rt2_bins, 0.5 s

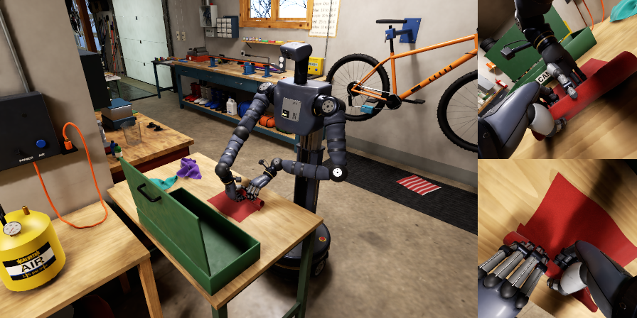R 490 4 34, -87 2 -49, 49 10 -86, 26, tips 16 23 126, 22 65 126, 4 63 124, -13 60 122, -28 61 110. L 480 54 33, 35 -3 -94, -93 8 -35, 26, tips 15 -27 124, 21 -68 125, 4 -67 125, -13 -65 122, -27 -65 110. Base. Camera 1371 953 926, -59 -66 -46, -74 68 -2

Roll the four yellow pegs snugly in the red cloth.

0 129 127 131 128 120 128 187 128 124 128 128 134 128 128 129 128 128 134 128 128 134 128 128 128 128 128 128 128 227 128 128 128 128 128 128 128 128 128 128 128 128 128 128 128 128 128 128
